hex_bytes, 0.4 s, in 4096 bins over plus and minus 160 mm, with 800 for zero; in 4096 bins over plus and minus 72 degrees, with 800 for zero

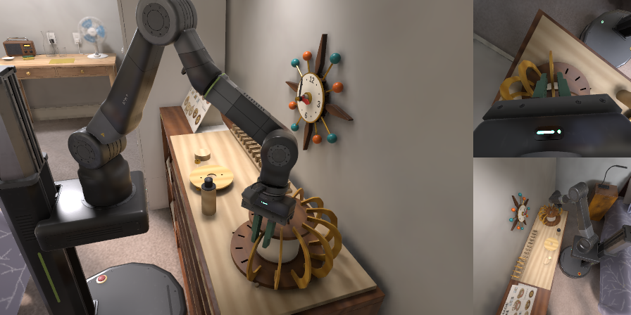R 75 509 508, -11 98 -17, -83 0 56, 20. Base. Camera 655, 2 49 87, 100 -4 0

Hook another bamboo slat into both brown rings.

83380B6C77FD8007F1D29800800800
